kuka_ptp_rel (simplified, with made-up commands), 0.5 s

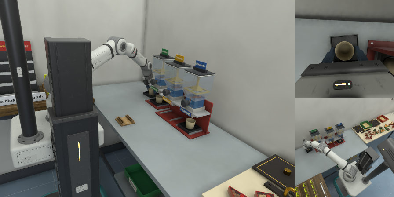R joints 64 64 59 -9 38 24, 377 -715 39, 5 -35 -94, -99 -13 -1, 65. Torso joints 454. Base. Camera -864 141 585, 77 -51 -38, -53 -85 7

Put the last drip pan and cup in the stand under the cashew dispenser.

PTP_REL {A1 -0.26, A2 -6.66, A3 7.19, A4 3.79, A5 -5.21, A6 -3.46}
